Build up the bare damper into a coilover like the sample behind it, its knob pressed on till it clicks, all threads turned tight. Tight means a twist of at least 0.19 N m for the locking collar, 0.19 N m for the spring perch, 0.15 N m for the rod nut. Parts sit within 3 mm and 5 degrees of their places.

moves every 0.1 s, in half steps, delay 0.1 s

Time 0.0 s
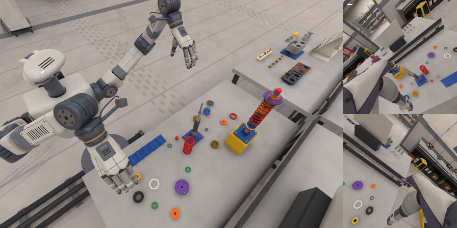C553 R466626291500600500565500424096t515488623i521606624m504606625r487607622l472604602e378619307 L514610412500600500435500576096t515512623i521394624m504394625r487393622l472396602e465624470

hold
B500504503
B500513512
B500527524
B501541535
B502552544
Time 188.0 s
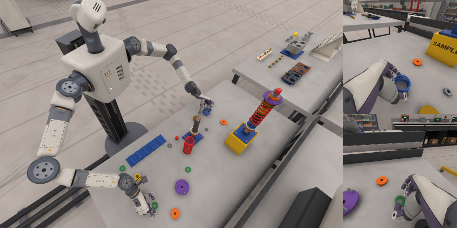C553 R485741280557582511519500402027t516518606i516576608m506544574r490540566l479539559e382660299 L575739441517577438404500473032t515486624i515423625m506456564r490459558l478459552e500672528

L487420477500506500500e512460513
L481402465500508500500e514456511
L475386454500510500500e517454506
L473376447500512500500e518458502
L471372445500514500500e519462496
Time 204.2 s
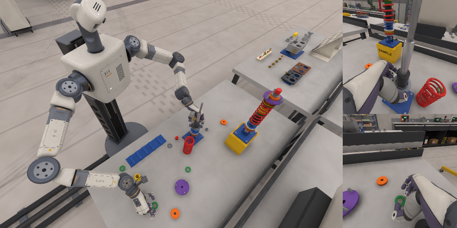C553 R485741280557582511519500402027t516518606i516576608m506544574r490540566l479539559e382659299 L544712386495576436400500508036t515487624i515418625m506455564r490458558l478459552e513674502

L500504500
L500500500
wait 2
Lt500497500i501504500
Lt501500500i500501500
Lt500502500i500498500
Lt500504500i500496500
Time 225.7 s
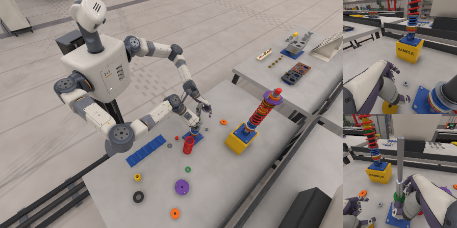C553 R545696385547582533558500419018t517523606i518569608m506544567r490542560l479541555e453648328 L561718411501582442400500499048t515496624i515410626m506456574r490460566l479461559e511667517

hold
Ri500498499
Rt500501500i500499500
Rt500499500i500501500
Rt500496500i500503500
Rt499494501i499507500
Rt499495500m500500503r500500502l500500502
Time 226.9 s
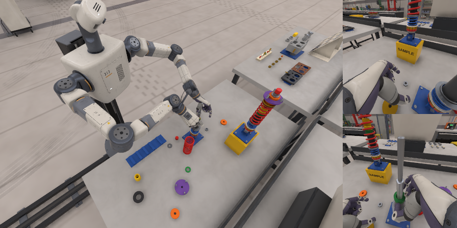C553 R545696386547582533558500419028t516517606i517576608m506544574r490542564l478540558e453648329 L561717411501582442400500499048t515496624i515410626m506456574r490460566l479461559e511667517

Rr500499501l500499501
Rr500499501
Rr500499501
R489498494r500499501l501500501
R474494480t501500500i500499499
R457496462500504500500t501501500l500500501
R446502447500508500500e457498454
R440514429500514500500t500501500e446502447
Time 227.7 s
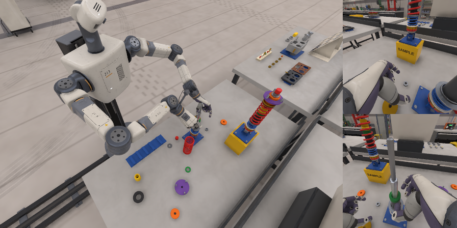C553 R541695382547582533558500418027t516517606i517575607m506544574r490540566l479540559e449648324 L561718411501582442400500499048t515496624i515410626m506456574r490460566l479461559e511667517

R433526412500520500500e435508443
R435542398500526502500e430518446
R442556393500528502500e429524452
R458570392500528500500e440530466
R476586394500526500500e451534479
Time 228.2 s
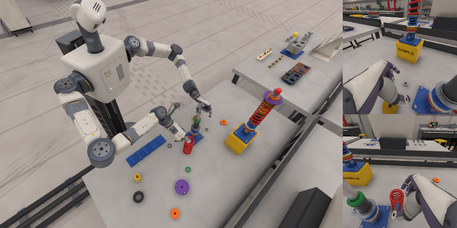C553 R526702360552582524543500410026t516518606i517575607m506544574r490540566l478539560e434651312 L561717411501582442400500499048t515496624i515410626m506456574r490460566l479461559e511667517

R497598401500524500500e469540493
R516606409500522500500e488544508
R531608423500518500500e507550522
R543606434500516500500e523550534
R544592450500512500500e529544537
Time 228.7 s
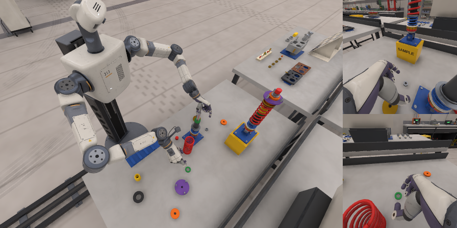C553 R527729335556582514523500403026t516518606i517575607m506544574r490540566l478539560e429664313 L561717411501582442400500499048t515496624i515410626m506456574r490460566l479461559e511667517

R536568467500508500500e526530532
R522538484
R510514494
L500500500
hold
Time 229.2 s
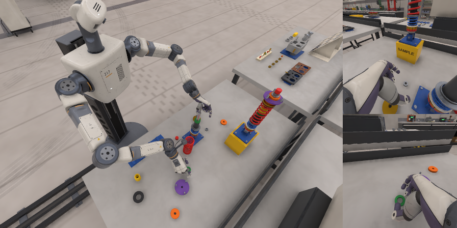C553 R533741329556582511519500402026t516518606i517575607m506544574r490540566l478539560e433668317 L561717411501582442400500499048t515496624i515410626m506456574r490460566l479461559e511667517

hold
R500518500
R500534502
R500544502
R500536502
R500524500
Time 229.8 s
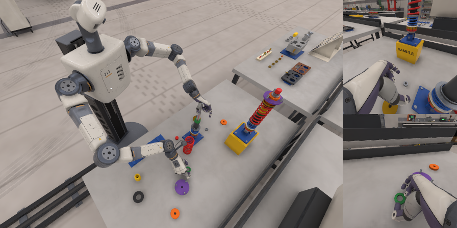C553 R533746329556582511519500402026t516518606i517575607m506544574r490540566l478539560e433671319 L561717411501582442400500499048t515496624i515410626m506456574r490460566l479461559e511667517

hold
hold
Rt500505500i500495501
hold
Ri500495500
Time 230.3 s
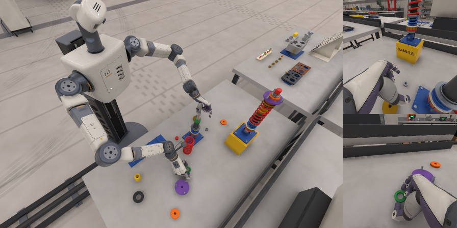C553 R533749329556582511519500402021t516522606i517572608m506544574r490540566l478539560e433673321 L561717411501582442400500499048t515496624i515410626m506456574r490460566l479461559e511667517

Ri501495500
Ri501495500
Rt500498500i500499500
Rt500501499i500498499m500500499r500500499l501500499
Rt501503499m500500497r500500497l501500497
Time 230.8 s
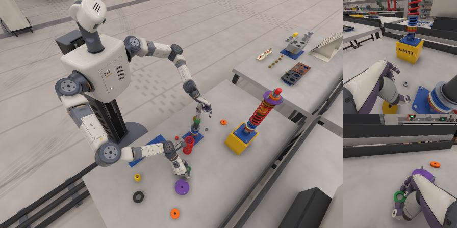C553 R533749329556582511519500402019t516522606i517568608m506544574r490540566l479539560e433673321 L561717411501582442400500499048t515496624i515410626m506456574r490460566l479461559e511667517

Rt501504499i501496499
Rt500503499m500500497r500500497l500500497
Rt499502499i500496499m500500497r500500497l500500498
Rm500500497r500501498
Rl500501499
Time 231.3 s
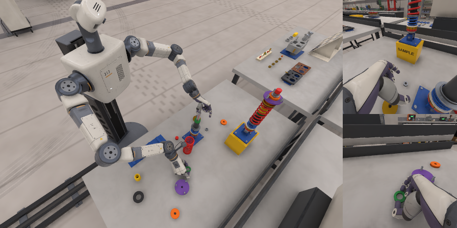C553 R533749329556582511519500402018t517523607i517568608m506544568r490541561l479540555e433673320 L561717411501582442400500499048t515496624i515410626m506456574r490460566l479461559e511667517

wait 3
R498502500
hold
hold
R500482500
R500458500e500474484
R503430503i501496498e497460475
R503420507498496500500e497456475
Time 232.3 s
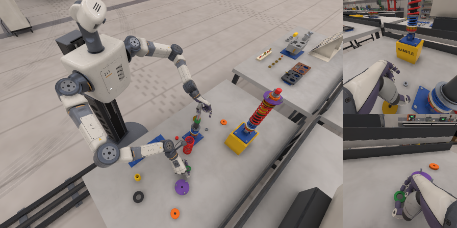C553 R533744329556582511518500402018t517523607i517568608m506544568r490541561l479541555e433671319 L561718411501582442400500499048t515496624i515410626m506456574r490460566l479461559e511667517

R503416515500494500500e495458476
R506412520500492500500e497452477
R508400530500488500500
R510386539500484500500
R512376550500482500500e507438485
